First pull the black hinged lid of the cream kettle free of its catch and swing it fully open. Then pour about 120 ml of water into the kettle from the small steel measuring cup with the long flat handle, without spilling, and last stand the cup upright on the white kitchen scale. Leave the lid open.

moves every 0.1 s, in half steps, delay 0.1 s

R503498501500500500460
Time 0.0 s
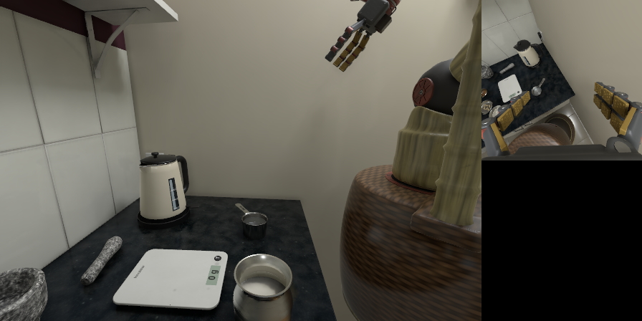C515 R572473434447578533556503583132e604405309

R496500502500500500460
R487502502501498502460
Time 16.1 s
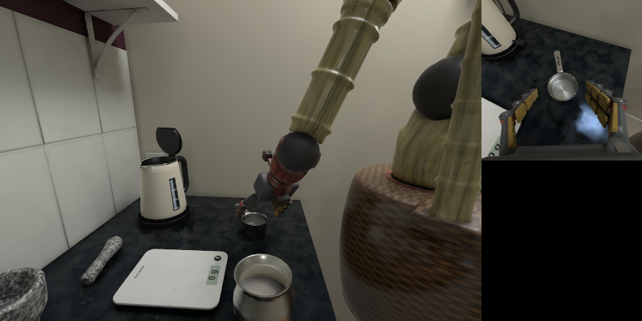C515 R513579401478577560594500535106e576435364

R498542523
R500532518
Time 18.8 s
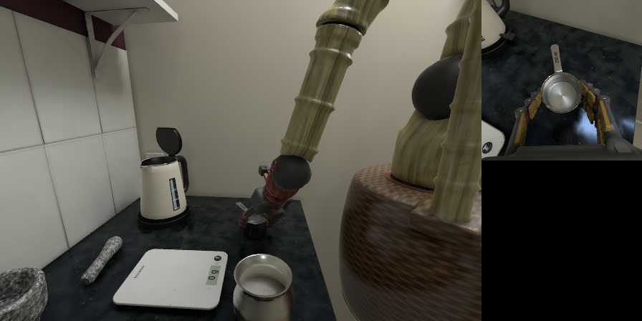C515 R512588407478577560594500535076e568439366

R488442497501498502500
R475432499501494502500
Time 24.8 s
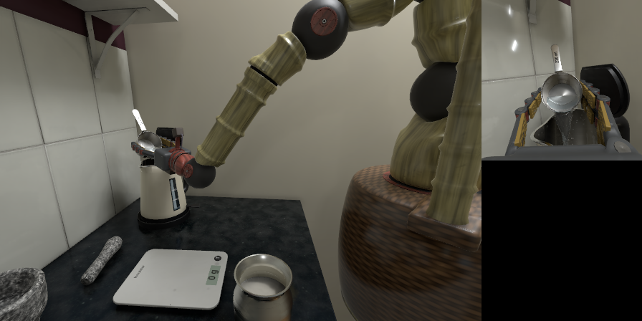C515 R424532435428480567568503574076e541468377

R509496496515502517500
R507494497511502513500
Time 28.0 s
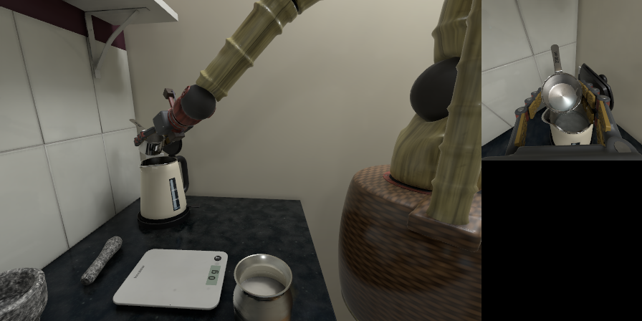C515 R429528431432542560567502574076e555432375

hold
hold
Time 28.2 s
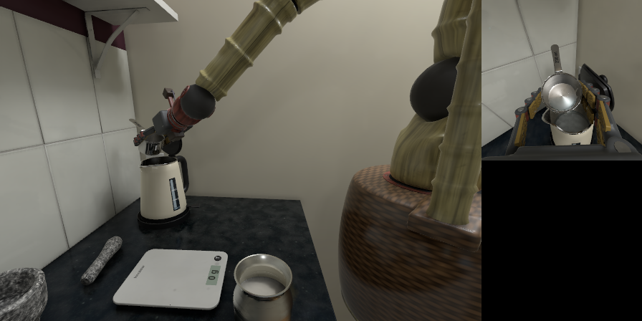C515 R428528431432542560567502574076e555432375

hold
hold
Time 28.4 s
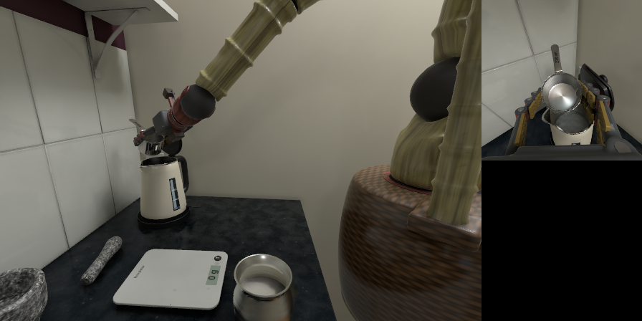C515 R429528431432542560567502574076e555432375

hold
hold
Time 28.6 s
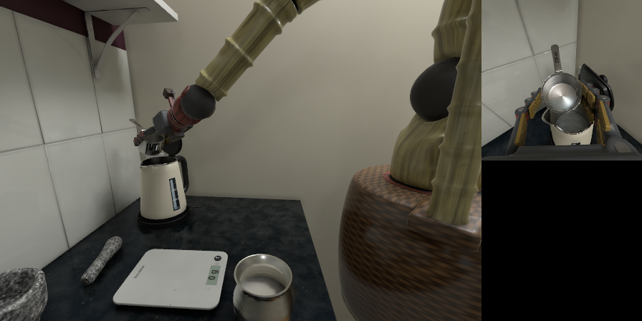C515 R429528431432542560567502574076e555432375

hold
hold
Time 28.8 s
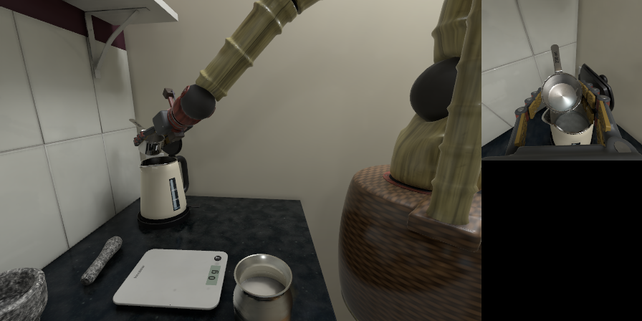C515 R429528431432542560567502574076e555432375

hold
hold
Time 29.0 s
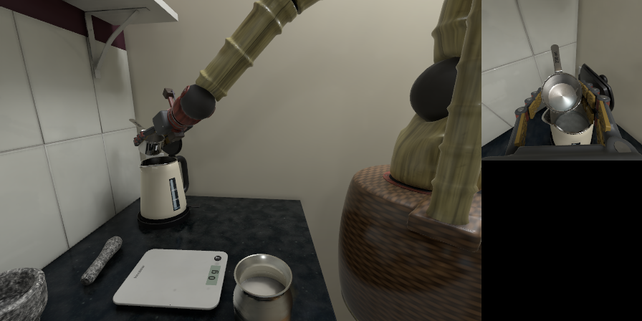C515 R429528431432542560567502574076e555432375

R508498489499498498500
R515502475498496496500
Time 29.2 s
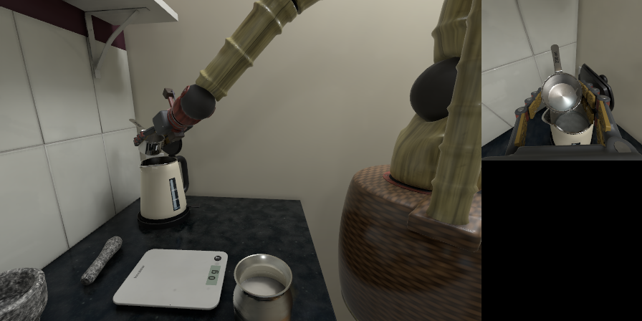C515 R429528431432542560567502574076e556431375

R524508453497492495500
R532514433496488491500
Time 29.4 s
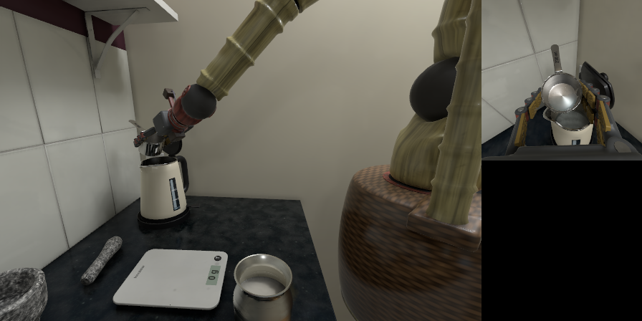C515 R430529427432544558566501576076e558430374

R539524415495486489500
R542530404494484487500
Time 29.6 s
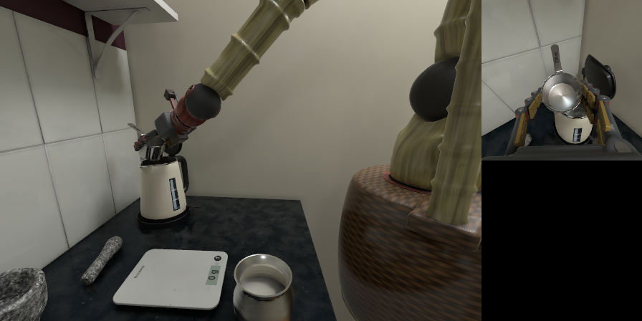C515 R433531419431547554562500579076e560428372

R545538400493482486500
R543542401490482485500
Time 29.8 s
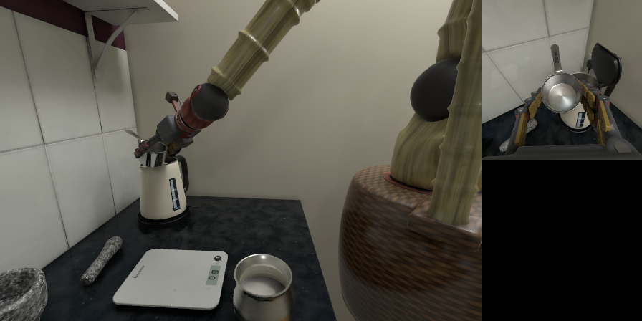C515 R437534411430550551558499581076e562428370

R542550404490482485500
R541554407492482484500
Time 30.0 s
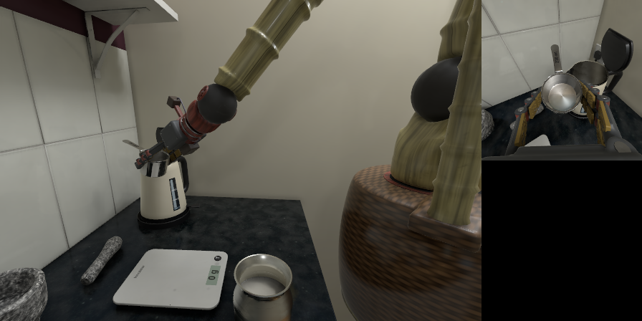C515 R442540398430557543552499586076e565426367

R542560408492480484500e491502482
R541564411493480486500e489508481
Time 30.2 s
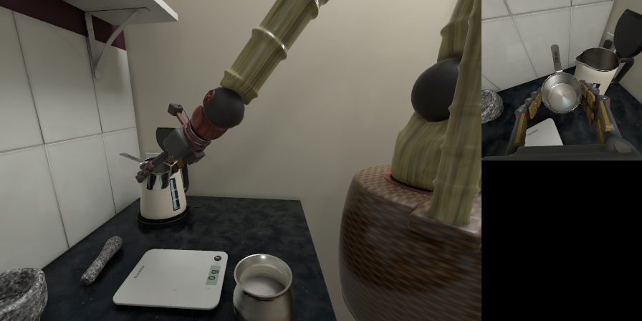C515 R446547389431562537546498589076e565426365

R540570414491482486500
R540574416490482485500
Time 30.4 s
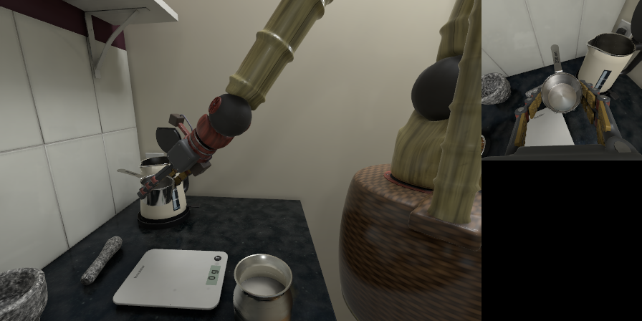C515 R450554379432566531539498592076e564428363

R536574423493482486500
R531576432494484487500
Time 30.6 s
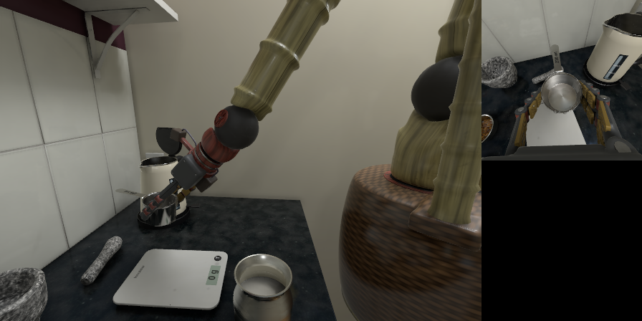C515 R454562371434571525534499594076e562430361

R526570448493486490500
R519560462494490492500
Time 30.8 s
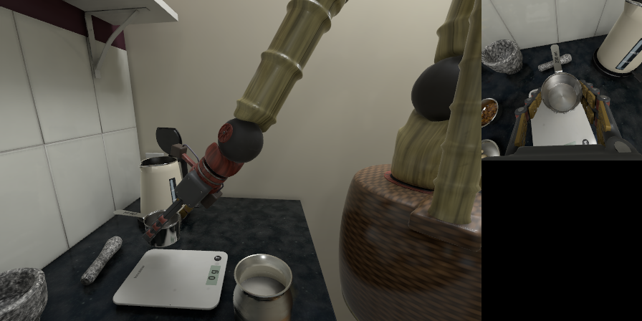C515 R456569365435573521530499595076e561432360

R513540480
R507524492499498498500
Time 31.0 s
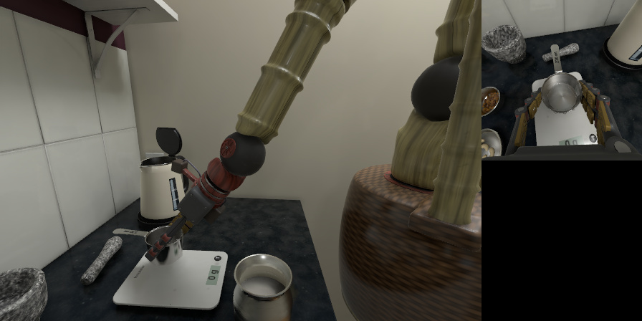C515 R458577360438576517526500597076e559438359

R504506498
hold
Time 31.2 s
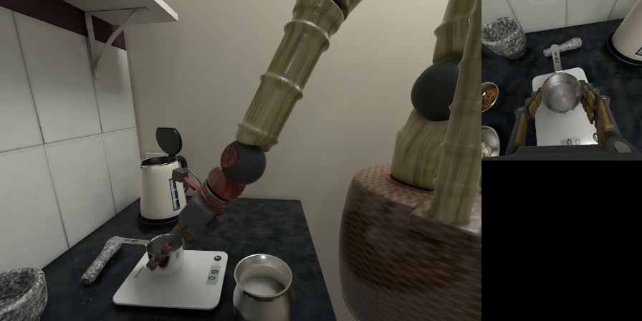C515 R459579360438577516525500597076e559439358

hold
hold
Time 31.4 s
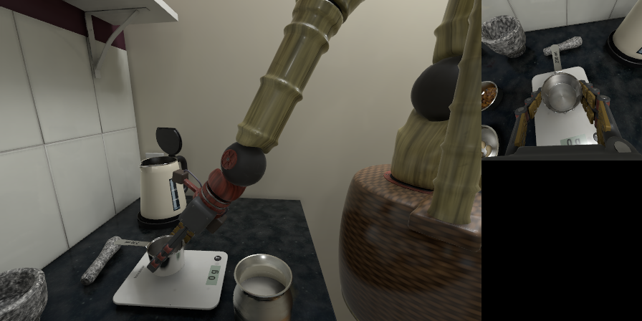C515 R459579360438577516525500597076e559439359

hold
hold
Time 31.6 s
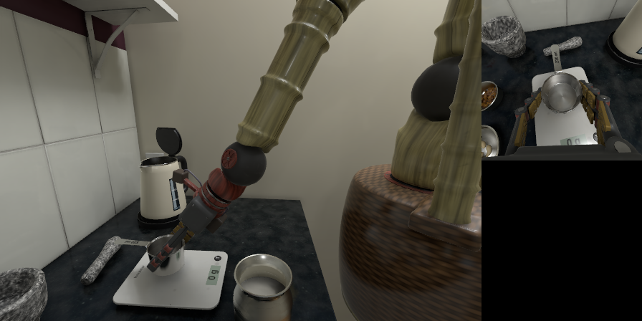C515 R459579360438577516525500597076e559439359

R502496499
hold
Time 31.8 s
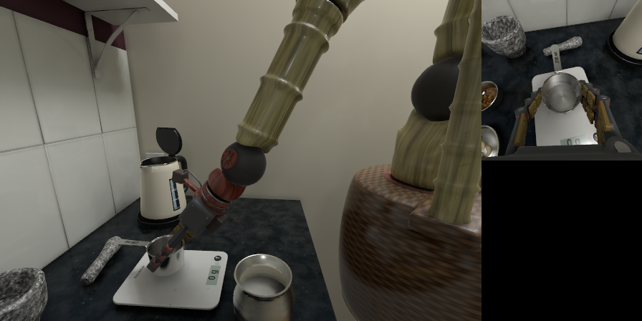C515 R459579360438577516525500597076e559439358

R502496499
hold
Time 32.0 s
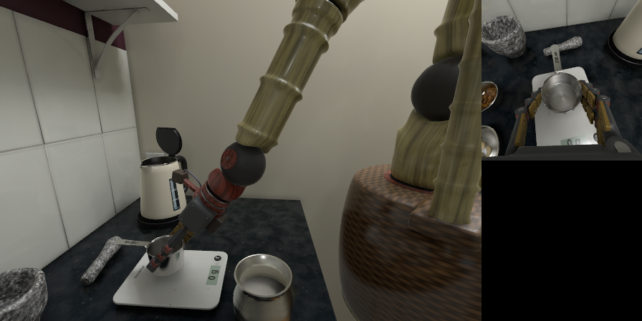C515 R458579360438577516525500597076e559439358

hold
R505504502
